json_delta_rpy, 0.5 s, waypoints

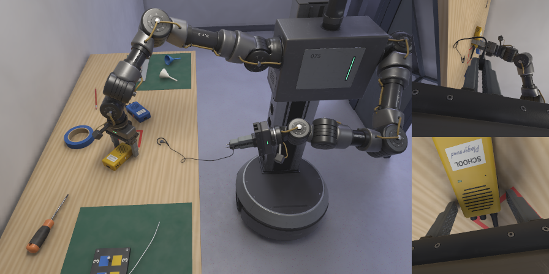R 282 -762 19, 0 -1 -100, -55 -84 0, 84. L 382 -369 124, -2 -97 -23, -2 -23 97, 8. Camera 1057 -476 820, -72 2 -70, 4 100 -2

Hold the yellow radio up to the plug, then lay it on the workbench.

{"right": {"position": {"x": -0.2, "y": -0.3, "z": 0.3}, "grip": 0.43}, "left": {"grip": 0.00}}
